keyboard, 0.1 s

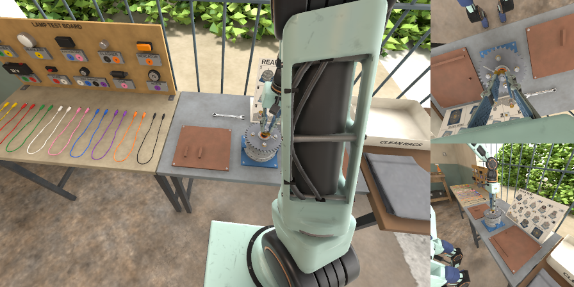R 199 544 458, 0 100 0, -99 0 11, 18. Base. Camera 712, 0 82 57, 100 0 0

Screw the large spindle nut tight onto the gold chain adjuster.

> z10
